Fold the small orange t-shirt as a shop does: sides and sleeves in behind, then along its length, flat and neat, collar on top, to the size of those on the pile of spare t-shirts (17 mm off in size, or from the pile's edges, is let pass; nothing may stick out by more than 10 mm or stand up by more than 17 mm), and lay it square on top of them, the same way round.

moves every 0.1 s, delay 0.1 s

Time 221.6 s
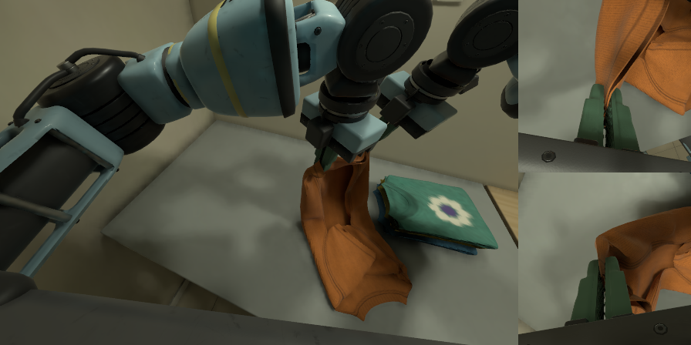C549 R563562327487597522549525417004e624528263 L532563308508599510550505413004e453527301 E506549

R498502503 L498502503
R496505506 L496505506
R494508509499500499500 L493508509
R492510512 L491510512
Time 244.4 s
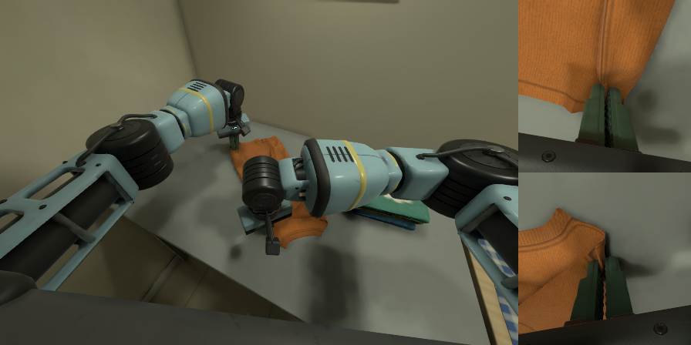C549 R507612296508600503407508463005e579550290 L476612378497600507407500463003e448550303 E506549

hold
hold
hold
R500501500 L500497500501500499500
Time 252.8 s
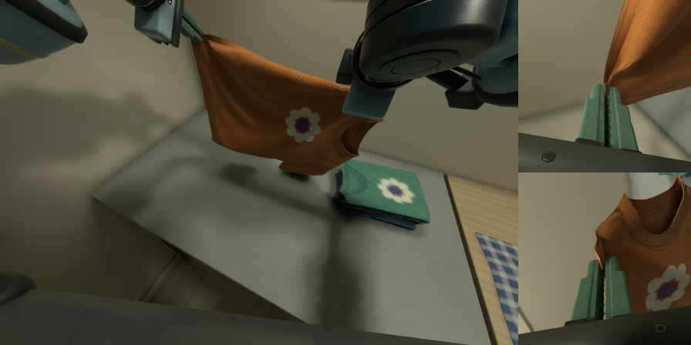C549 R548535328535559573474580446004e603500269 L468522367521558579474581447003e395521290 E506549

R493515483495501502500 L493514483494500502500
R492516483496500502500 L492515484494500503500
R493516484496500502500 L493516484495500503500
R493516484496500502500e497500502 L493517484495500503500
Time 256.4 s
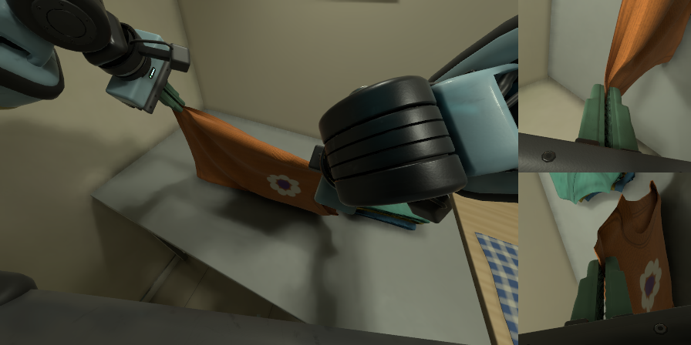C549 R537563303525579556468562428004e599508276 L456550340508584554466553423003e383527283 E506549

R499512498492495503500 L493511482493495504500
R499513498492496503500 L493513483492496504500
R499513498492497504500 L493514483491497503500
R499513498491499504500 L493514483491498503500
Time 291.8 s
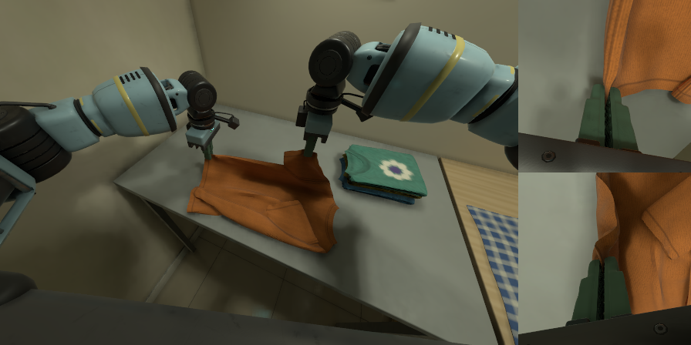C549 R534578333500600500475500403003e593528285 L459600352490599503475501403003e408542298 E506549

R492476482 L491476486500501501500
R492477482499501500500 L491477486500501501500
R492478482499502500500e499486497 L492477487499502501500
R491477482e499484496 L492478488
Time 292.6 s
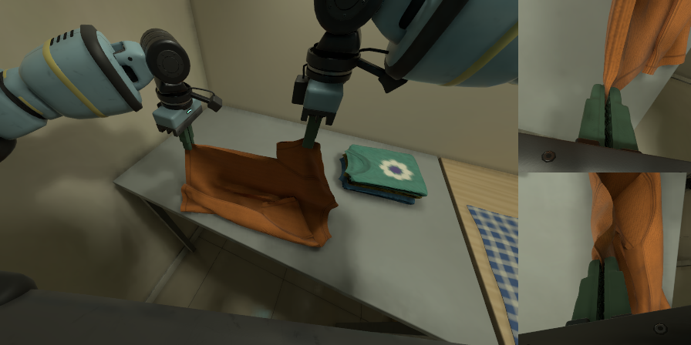C549 R526555317500600499471499404003e593516282 L452578340488599503470499405003e397532293 E506549

R490477483498502501500 L492477488498502501500e494485493
R490478483497502501500 L492477487497502501500e493481492
R490477482497502501500 L491477487497501501500e493479491
R490477482497501501500 L491477488498502501500e494479491
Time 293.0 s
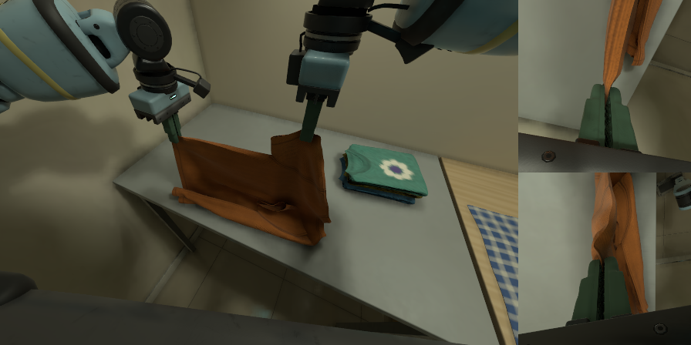C549 R522546310499600496468496405003e590511281 L448569335487599500468496405003e394525290 E506549

R490480481497501501500 L491479487497502501500e493479489
R489480481497502501500 L491480486497502501500e495480490
R488478480496503501500 L491478486496502502500e496484491
R488478479495503502500 L491478485495502502500e497488493
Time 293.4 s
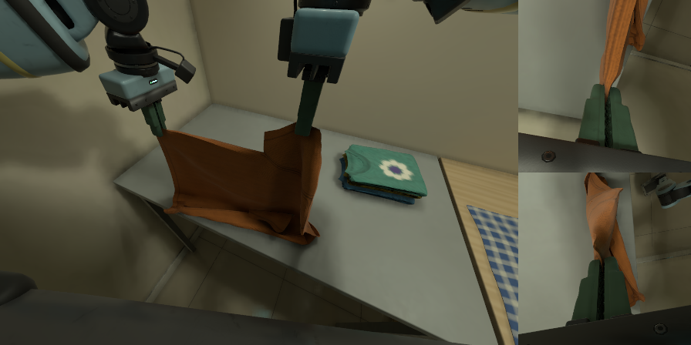C549 R517536301497600492465491407003e587506280 L444558329486599496465491407003e391516286 E506549

R488480478495502502500 L490479485495502502500e497487492
R488482478495502502500 L490482485495503502500e497485491
R488488477494502502500 L490488483494502502500e496490492
R489494478494502503500 L491494482494502503500e494497494
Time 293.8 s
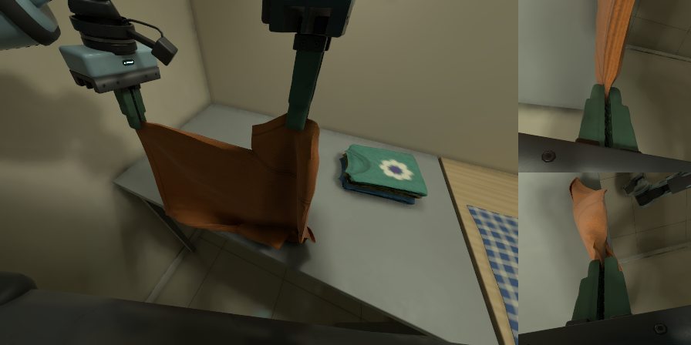C549 R512527291494599484462483409003e584501279 L440550322483598489462483409003e390510282 E506549

R490502479495502502500 L491502482495502503500e493501495
R491507480496501502500 L492507483496501502500
R491511481496500502500 L492511484496500501500
R493512484496501502500 L493513485497500501500
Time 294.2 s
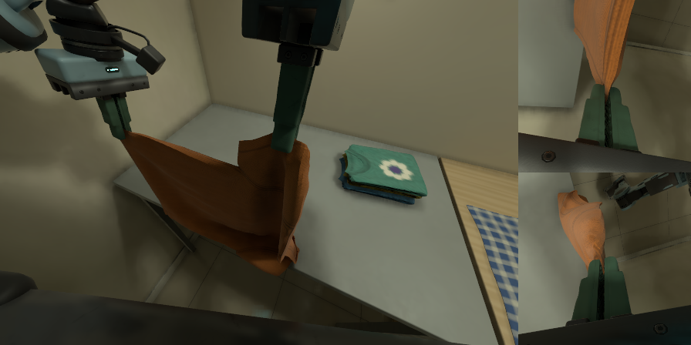C549 R507529282490597478461476411003e583501279 L436551314479596483461476411003e387510279 E506549

R494513487497501501500e502503501 L494513487497501502500
R495512489498500501500 L495512489
R496510491498500501500 L496510491498500501500
R497508493 L497508493
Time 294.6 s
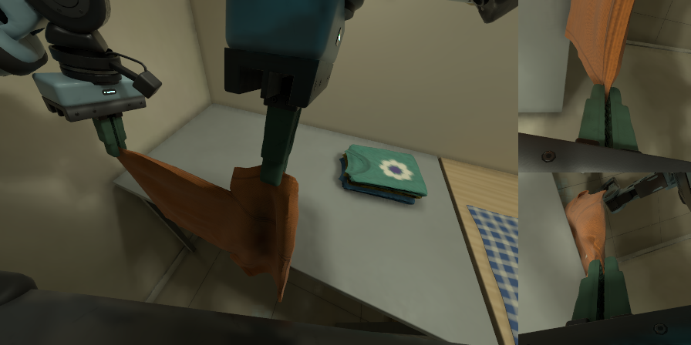C549 R505534276489596474461472412003e584503280 L434556308477595480461472413003e383513278 E506549

L499505496499500500500
hold
hold
hold
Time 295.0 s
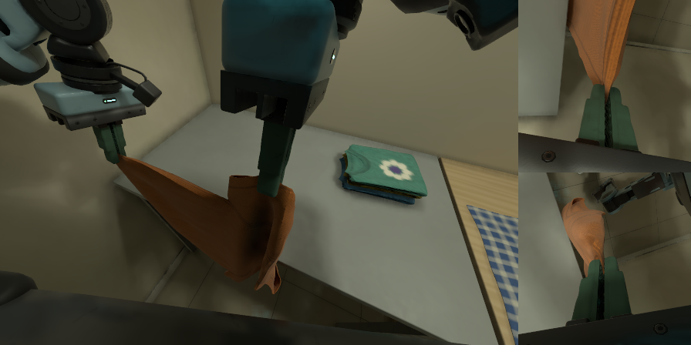C549 R504536275488596473461471413003e584504280 L433558307477595478461471413003e382515277 E506549

hold
hold
hold
hold
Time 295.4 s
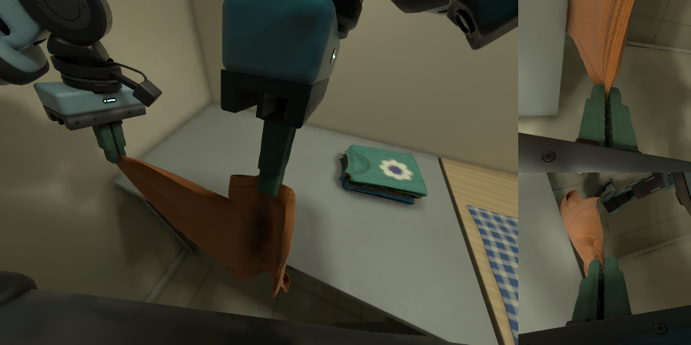C549 R504536275488596473461471413003e584504280 L433558307477595478461471413003e382515277 E506549

hold
hold
hold
hold
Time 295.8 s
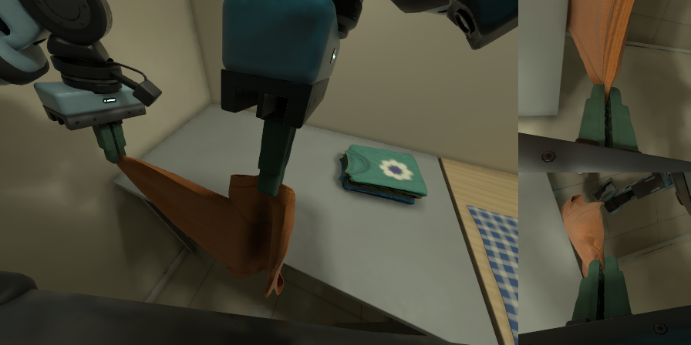C549 R504536275488596473461471413003e584504280 L433558307477595478461471413003e382515277 E506549

hold
hold
hold
hold
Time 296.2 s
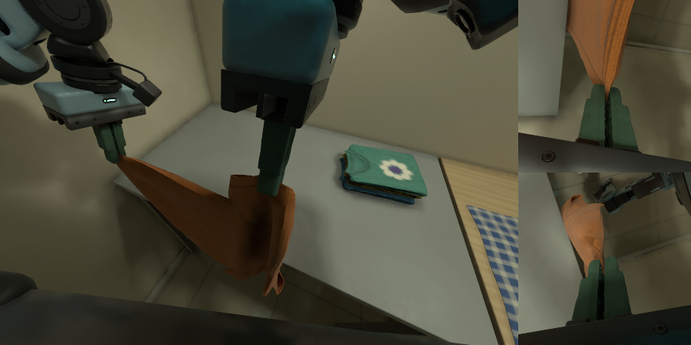C549 R504536275488596473461471413003e584504280 L433558307477595478461471413003e382515277 E506549

hold
hold
hold
hold
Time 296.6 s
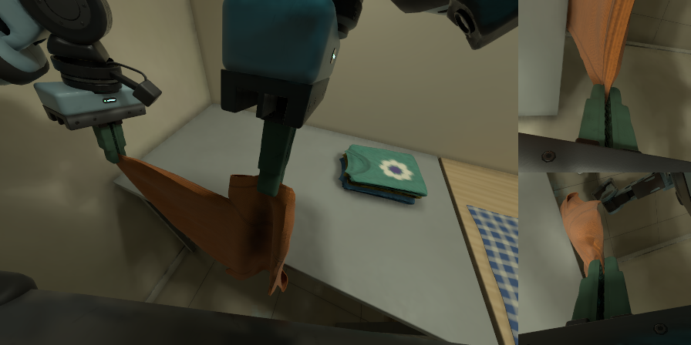C549 R504536275488596473461471413003e584504280 L433558307477595478461471413003e382515277 E506549

hold
hold
hold
hold
hold
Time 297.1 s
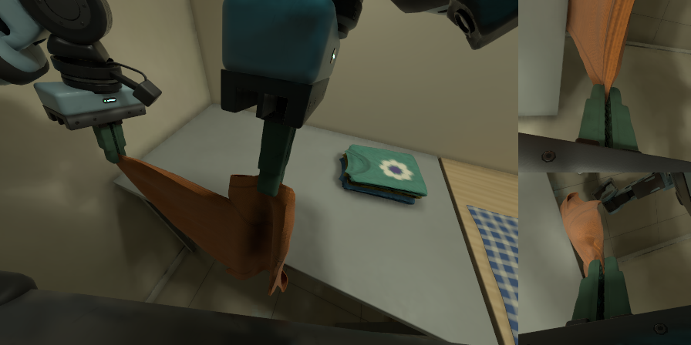C549 R504536275488596473461471413003e584504280 L433558307477595478461471413003e382515277 E506549

hold
hold
hold
hold
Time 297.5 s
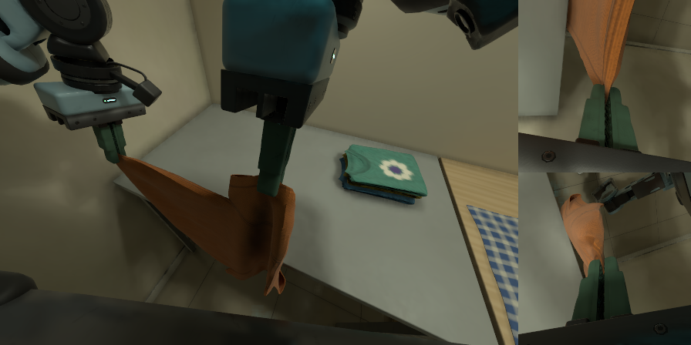C549 R504536275488596473461471413003e584504280 L433558307477595478461471413003e382515277 E506549

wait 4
R501501502 L500501503
R503502505501500500500 L502501505501500500500
R504502508 L503502508501500499500
R505502509502500499500 L504502510502500499500
R506503512503500498500 L505504512503500499500
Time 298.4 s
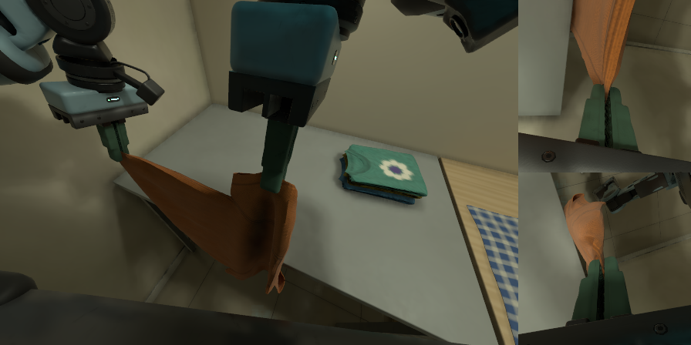C549 R505536277488596474461472412003e585505280 L434559309478595479461472413003e383515278 E506549

R507504514503500499500 L507504514503500499500e506499505
R508505516503500499500 L508505517503500499500e508498506
R509506518503500498500 L508505518504500498500e508498506
R508506519504500498500 L508506518504500498500
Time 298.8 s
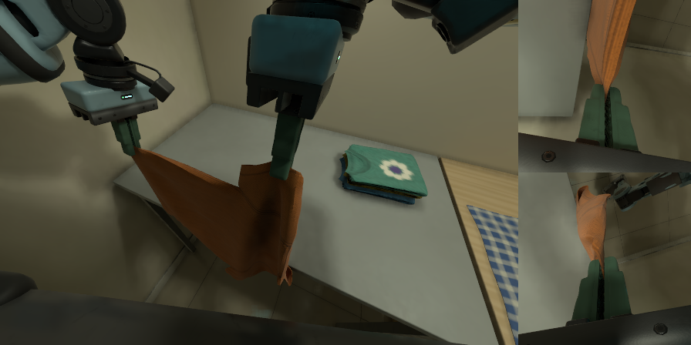C549 R508538283490597478461476411003e586506280 L437560315479596483460476411003e385514280 E506549

R508506518504500498500 L507506519504500498500
R509507518503500498500 L508507518503500498500
R509507518503500499500 L508507518503500499500
R508507518504500499500e504501499 L508507518504500499500
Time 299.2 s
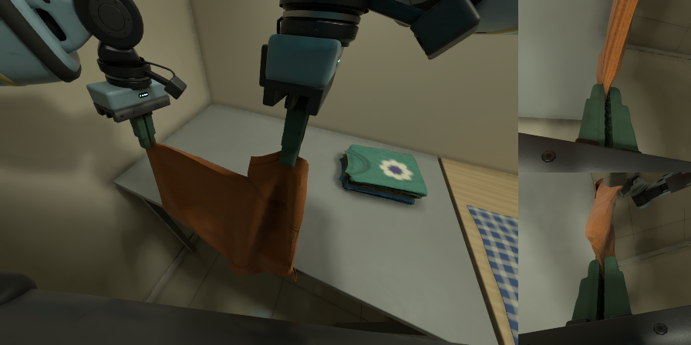C549 R512540290493598483460481410003e587507281 L439563322482598488460481410003e389515283 E506549

R508507518504500498500 L508506518504500498500
R508507518504500498500 L508507518503500498500
R508508518503500499500 L508508518503500499500
R508508517503500499500 L508509518503500499500
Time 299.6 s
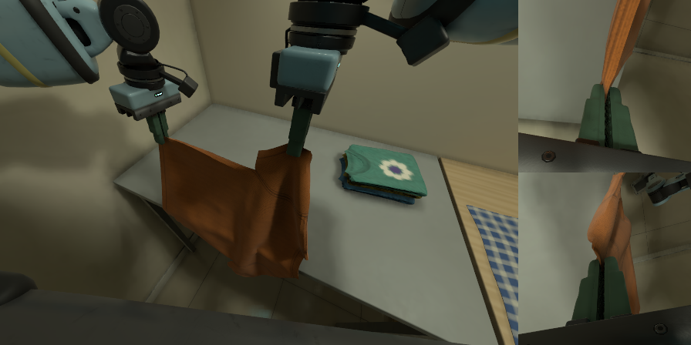C549 R516544299495599489460488409003e589509281 L443566331484598493460487409003e393517287 E506549

R508508517503500499500 L508509518503500499500
R508509518503500499500 L508508517504500498500e509501506
R508509518503500498500 L508509517504500498500e508501505
R508509517503500498500 L508509518503500499500e510502506
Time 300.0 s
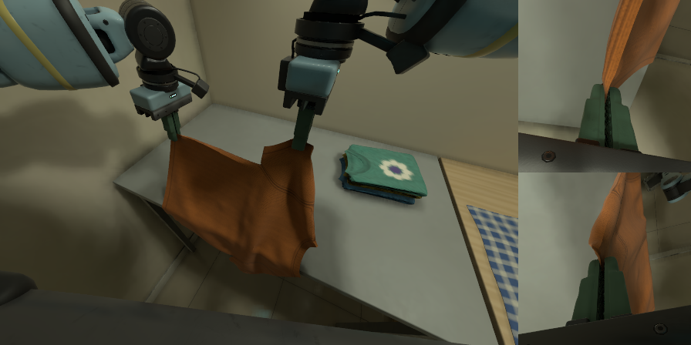C549 R519548307496600492460492409003e590511282 L447570339486599497459492409003e397518290 E506549

R508509517503500499500 L508509518503500499500
R508509518504500499500 L508508517503500498500
R508509517504500498500 L507508517504500498500
R507508517504500498500e500500500 L508509517504500498500
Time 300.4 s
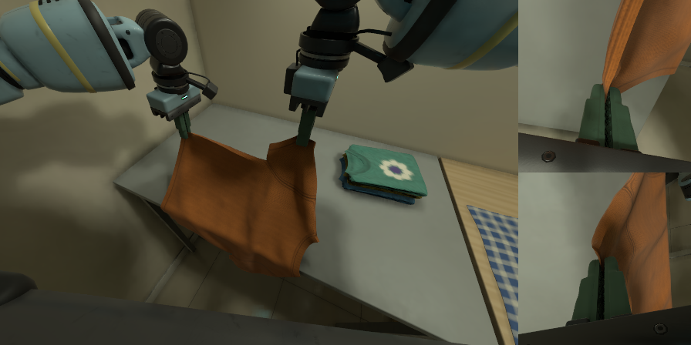C549 R523552314499600497460497409003e590513282 L450574347488599502459497409003e401520293 E506549

R507508518504500498500 L508508518504500498500
R508508518504500498500 L508508518504500499500
R508508518504500499500 L509508518504500498500
R508508518504500499500 L508508518505500498500
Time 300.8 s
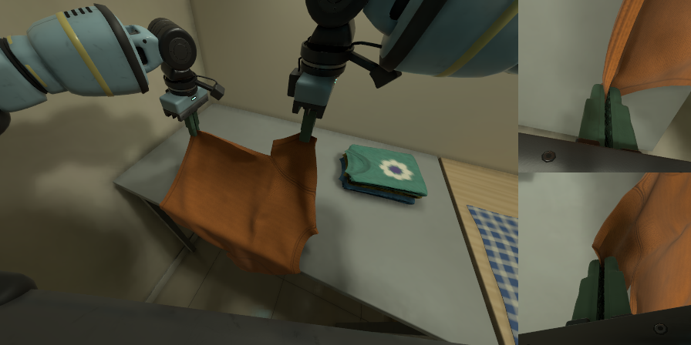C549 R526556322502600503460503409003e590514283 L454578354490599507459503409003e405522295 E506549

R508508517505500498500 L508508517505500498500
R508508517505500497500 L508508517505500498500
R508508517505500498500 L508508517505500498500
R507507516505500498500 L507508517505500498500e508502503
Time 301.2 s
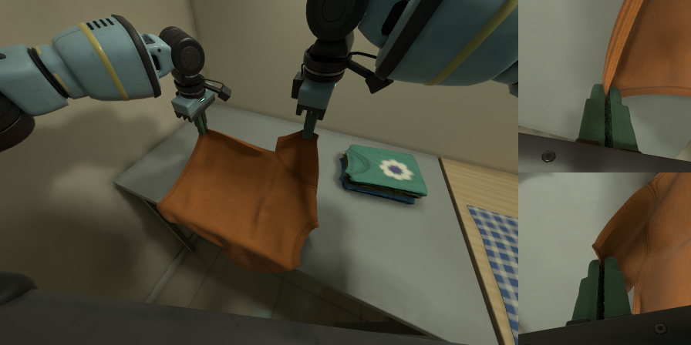C549 R529559330504599509460510409003e591516283 L457581362493599514460510409003e409525298 E506549

R506506515504500498500e499499500 L506506515504500498500
R505505513504500498500 L506504512504500498500
R504504510504500499500 L505505510503500498500
R504505508502500499500 L503505508502500499500
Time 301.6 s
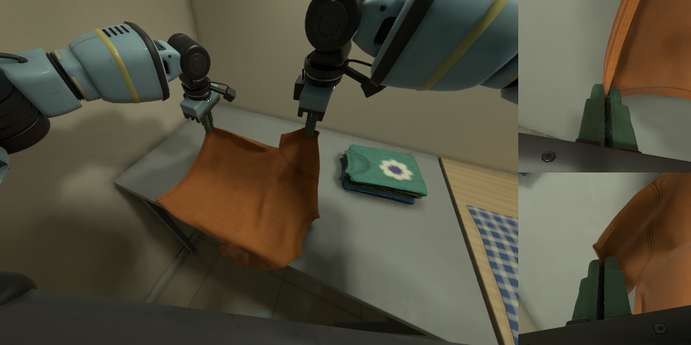C549 R532562336507599516460517410003e590517283 L460584369496598520460517410003e412526299 E506549

R503502506501500499500 L503502506502500499500
R501501503 L502501503
R500500500501500500500 L500500501501500500500
hold
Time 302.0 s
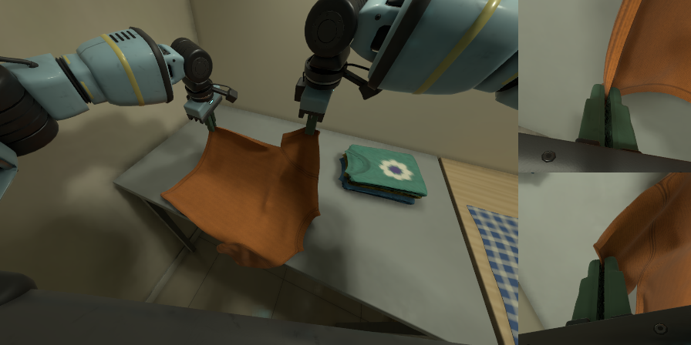C549 R533563339508598518460519410003e590517284 L461586371497597523460520410003e414528299 E506549

hold
hold
hold
hold
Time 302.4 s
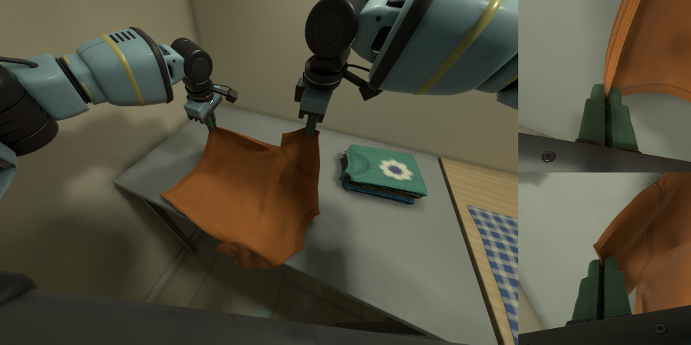C549 R533563339508598518460520410003e590517284 L461586371497597523460520411003e413527299 E506549

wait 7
R501501503501501500500 L502501502
R503502507502501499500 L503503506502501499500
R505504510503501498500 L505505510503501499500
R506506513504501498500 L506505514504501498500
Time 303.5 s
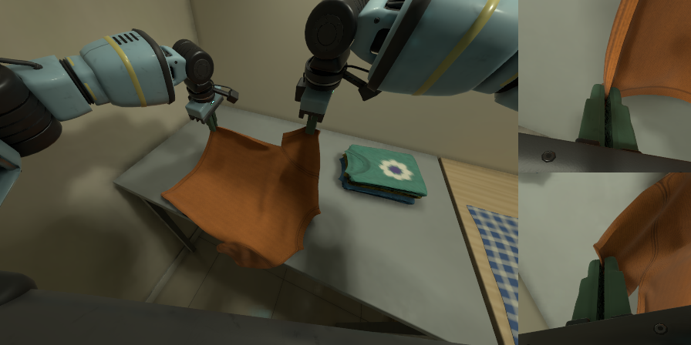C549 R534564341509598520460522411003e590518284 L462587373498597525459522411003e414528300 E506549

R508507515505501498500 L509506515505501497500
R509507516505501497500 L509507516505501497500
R509506517505501497500 L509507517505501498500
R508506517505501498500 L508506517505501498500
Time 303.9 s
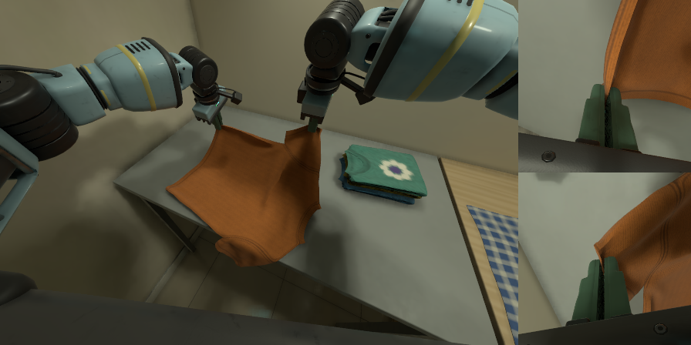C549 R537567346513596526459529413003e590519284 L465589379501595530459528413003e418531301 E506549

R508506516505501498500 L508507516505501498500
R508506516505500498500 L508506516506501498500
R508506516505500498500e498500501 L508507516505501497500
R508507516504501498500 L508507516505501497500
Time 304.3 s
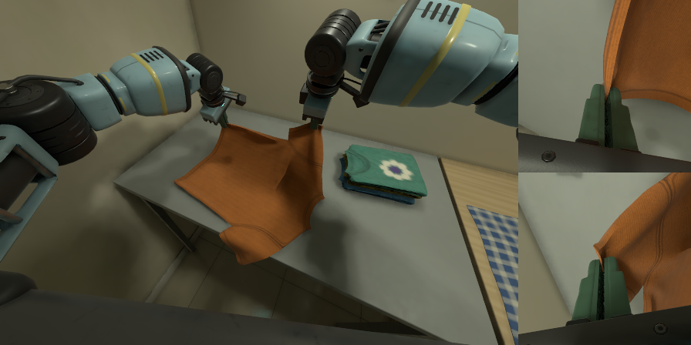C549 R541570355516593533459537416003e589521285 L469592387505592538459537417003e422535302 E506549

R508506517504501498500 L508506516505500498500
R508506517504500498500 L508506516505500498500
R509506516504500498500 L508506516505501497500
R508506516504501499500 L507506516505501497500
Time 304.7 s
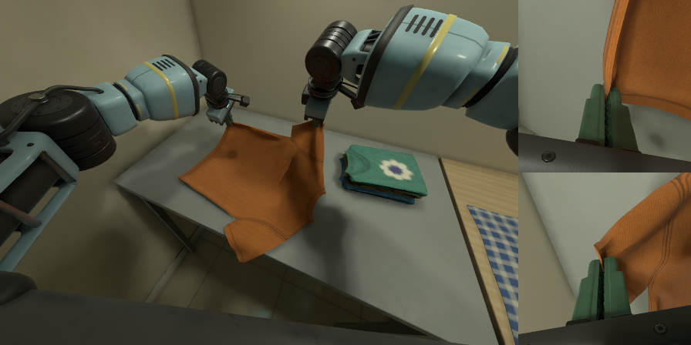C549 R545572362519590538460543419003e588522286 L472595394509589544460544420003e428538303 E506549

R508506515503501499500 L507506515505500498500
R507506514503500498500 L507505513505500498500
R505505511 L506505510504500498500
R504503508 L503503508
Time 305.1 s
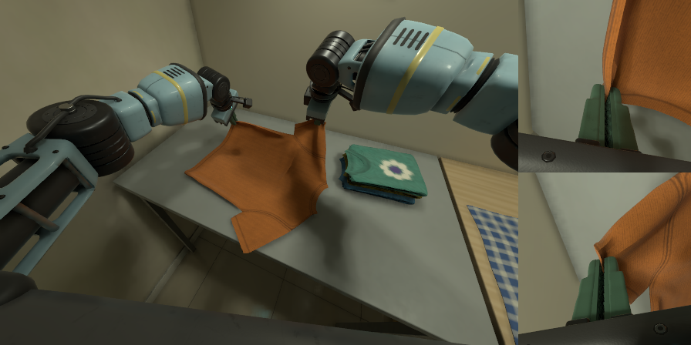C549 R548575368522588542460547421003e586525287 L475597400512585550461551423003e433542304 E506549

R502500504501500500500
L501500501501500500500
hold
R500500500
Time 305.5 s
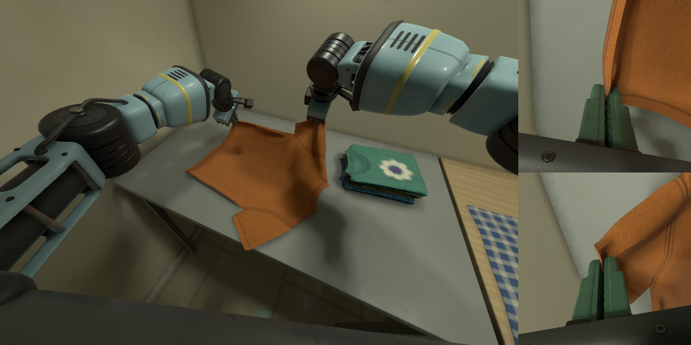C549 R549575370522588543460548422003e586526287 L476598401513585552461552424003e436543304 E506549

hold
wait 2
R501500503501501499500 L500500501
R503500506502501499500 L501500502501501499500
R504501509503500499500 L502501503
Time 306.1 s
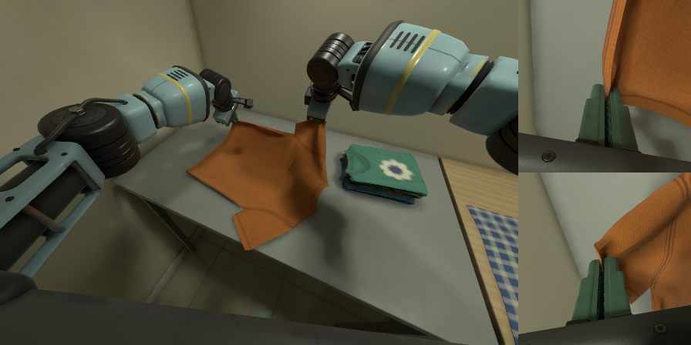C549 R549575370522587543460549422003e586526287 L476598402513584552461552424003e436543304 E506549

R506501510503500498500 L502501504502501499500
R505501509503501498500 L503500504
R505501509504501498500 L503500504502500499500
R504501509503501498500 L503499503
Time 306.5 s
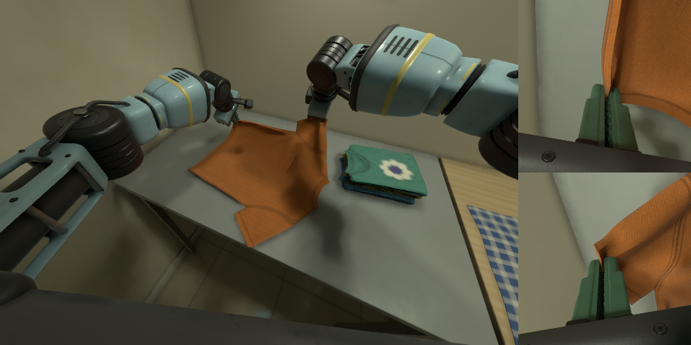C549 R551576374524585546461552424003e584527288 L477598403515583554461555426003e437544304 E506549

R504500508503500499500 L501500502501501500500
R502500504502500499500 L501500502501501500500
R501500501
hold
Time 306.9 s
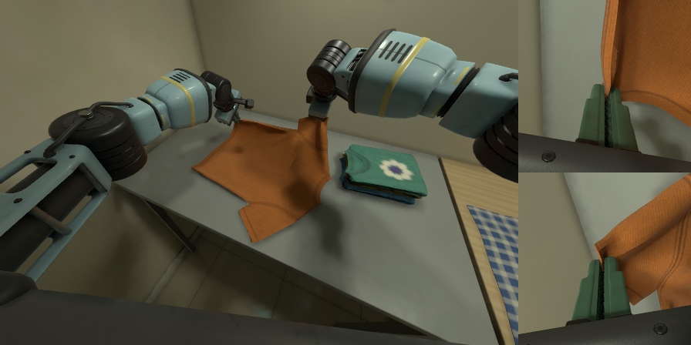C549 R553576377527583550461556427003e584527288 L478598404516582555461556427003e438545304 E506549

hold
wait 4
R499499498500501500500 L500500500500501500500
R497498495500502500500 L500500500500502500500
R495498492500503500500e499494499 L499500500500503500500
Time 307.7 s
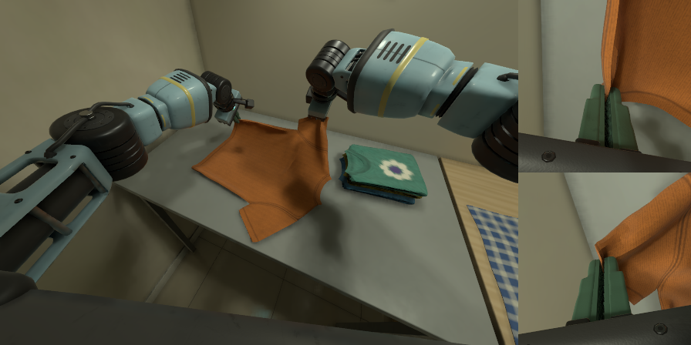C549 R552576377527582550461557427003e583527288 L478598404516582555460556428003e438545304 E506549

R494498490500504500500e499494499 L499500500500503500500
R492498487500504500500e500495499 L499500499500504500500
R490498485500504500500e499493499 L500500499500504499500
R490499484500503500500e501496499 L500500499500503499500
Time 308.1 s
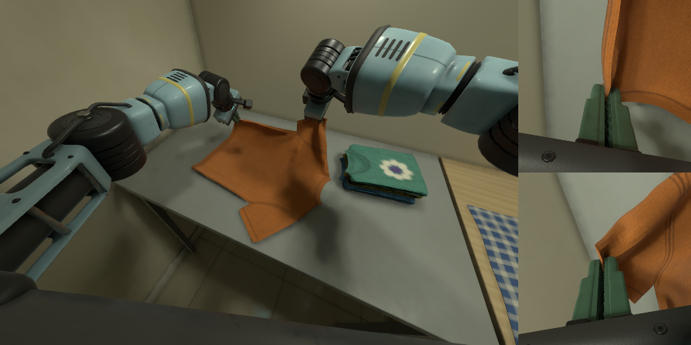C549 R550575373530582548457557430003e583525288 L478598404519582554457556430003e437545304 E506549

R488500483500502500500e501497499 L499501499500502500500
R489501482 L498502498
R488501482 L498500497e492495500
R488503482 L496501496
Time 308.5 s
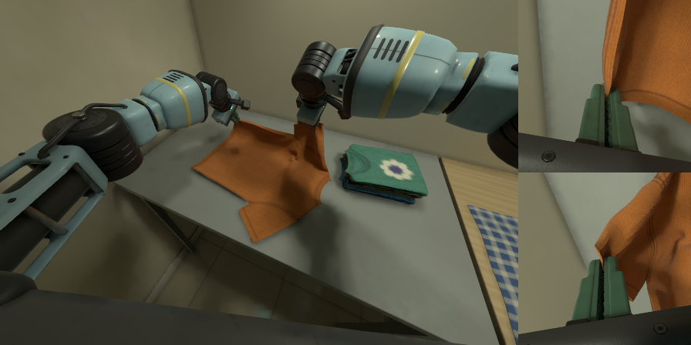C549 R545574365531582548455557431003e584523287 L477598403521582553455556431003e435545304 E506549

R488504482 L496501495
R489505483 L496502495
R489506484 L496501495
R489508484499500501500 L496502495
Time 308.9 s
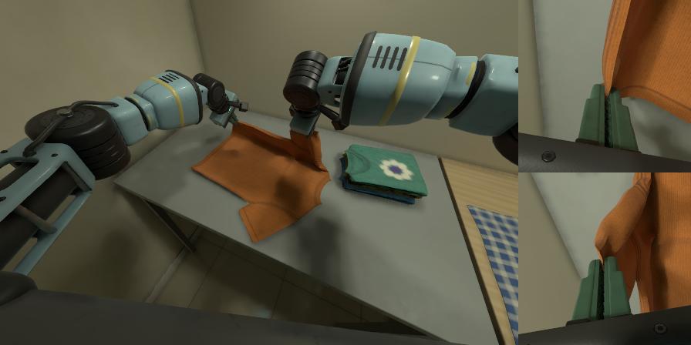C549 R540576358532582548455557431003e585522287 L476599402521582554455557431003e430544304 E506549

R490510485 L496503495
R491512485 L496503495
R490513485e497501501 L496504495
R490514486 L496504494
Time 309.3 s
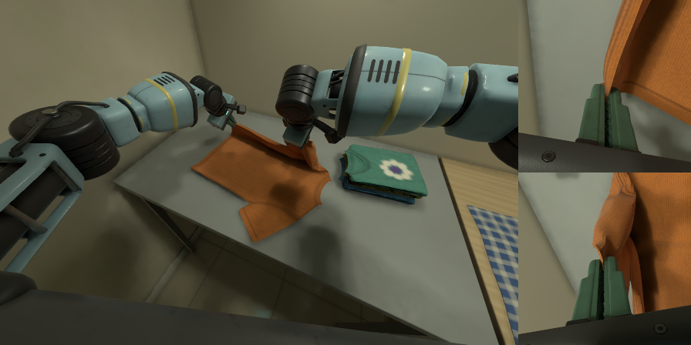C549 R535580351531583547455556431003e584524287 L474600399521582554455557431003e426544303 E506549

R490514486 L496505494
R491515486 L496505495
R492515487 L497505496
R492515488 L497505496
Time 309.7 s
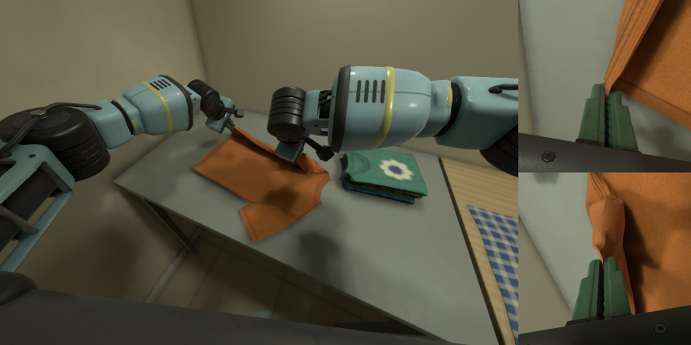C549 R531586344531583547455556431003e583526288 L472602397521582553455557431003e422544302 E506549

R492515488 L497505496
R492516488 L497505496
R492516488 L497505496
R493517489 L498506496
